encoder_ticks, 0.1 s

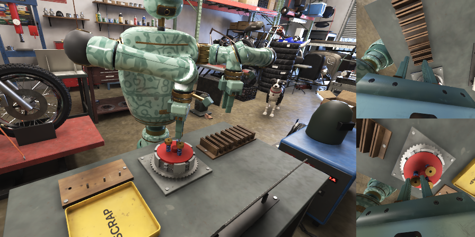R joints 106 21 -103 97 -112 95 -10, 468 -61 992, 0 0 -100, 82 -57 0, 24. L joints 100 44 -86 117 -124 116 107, 416 171 1041, -1 1 -100, 95 -31 -1, 34. Torso joints 332. Base. Camera 951 -299 1304, -81 39 -43, 40 91 6
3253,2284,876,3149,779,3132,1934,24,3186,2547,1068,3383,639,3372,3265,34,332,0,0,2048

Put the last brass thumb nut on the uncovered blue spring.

3254,2288,876,3152,779,3132,1935,0,3186,2547,1068,3383,639,3372,3265,34,332,0,0,2048
